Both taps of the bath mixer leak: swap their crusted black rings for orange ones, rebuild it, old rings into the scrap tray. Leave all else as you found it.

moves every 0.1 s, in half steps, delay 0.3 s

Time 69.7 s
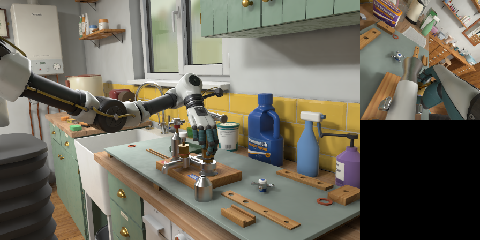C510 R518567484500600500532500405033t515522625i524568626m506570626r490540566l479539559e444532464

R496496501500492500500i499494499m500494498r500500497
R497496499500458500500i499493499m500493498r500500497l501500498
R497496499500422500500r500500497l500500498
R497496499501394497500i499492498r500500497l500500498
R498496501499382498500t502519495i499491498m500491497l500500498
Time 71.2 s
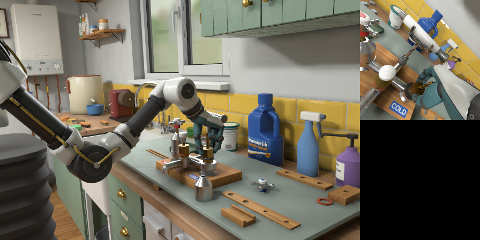C510 R518567484500600499576500565029t516524624i524567625m506568625r490541557l478541551e438558438

hold
hold
Rt499521494
Rt500510498i500495499m500496499
R498496501499504503500t501500500i500501500m500501500
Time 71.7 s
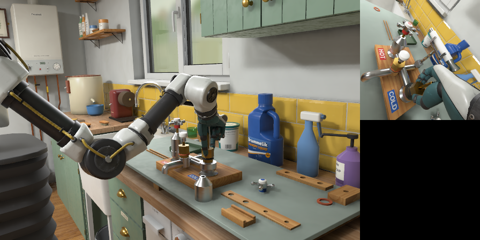C510 R518567484501600501531499595029t516524624i524568625m506568625r490543556l478542551e449553428

R498496501499506503500t501498500i500503500m500502500
R498496501498514501500t501496500i500505500m500504500
R496498501500550500500t500495500i500506500m500506500r500499502l500499502
R496498501500590500500t499496500r500499504l500499503
R494498500500616500500t499498500r500497505l501498506
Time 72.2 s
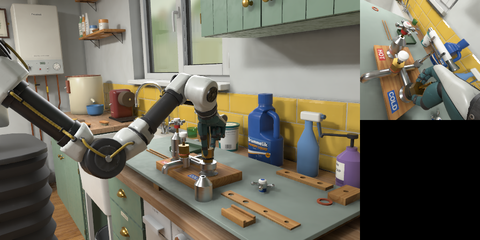C510 R518567484500600500533500594033t516522624i524570625m506570625r490543556l478542551e449553428

R496496499498626501500t499500500r500499506l501499503
R496496501497628499500
R498498501497626499500r500500504l500500502
R498498501497628499500
R498496501497626499500
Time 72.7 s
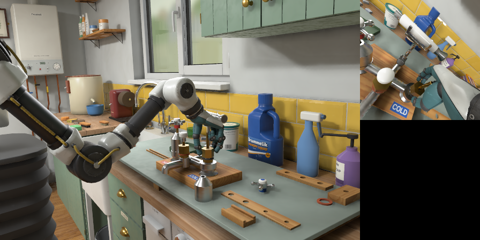C510 R518567484499600501590500544043t515518624i524575625m506576625r490540562l479540556e437558439

R496496501497628499500r500500501l500500502
R496494501497626499500
R497494499497620499500
R497494499500612500500l501499501
R497496499500582500500
